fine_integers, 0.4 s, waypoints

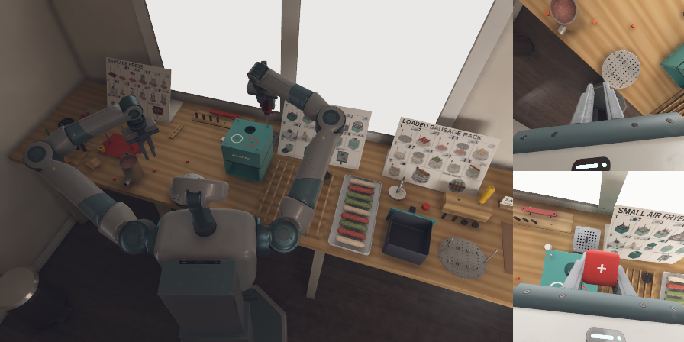R 745 -186 356, 36 -11 -92, -30 -96 0, 42. L 489 306 318, 0 0 -100, 55 -83 0, 21. Base. Camera -501 -205 1446, 62 4 -78, 2 -100 -4
74522,-18575,35565,29901,-4509,5929,4184,48868,30592,31812,30080,9048,37,2077,0,0,0

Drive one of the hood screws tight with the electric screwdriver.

74550,-18642,34782,29888,-4763,5739,3208,48919,30579,31784,30082,9049,24,2077,1,-1,4
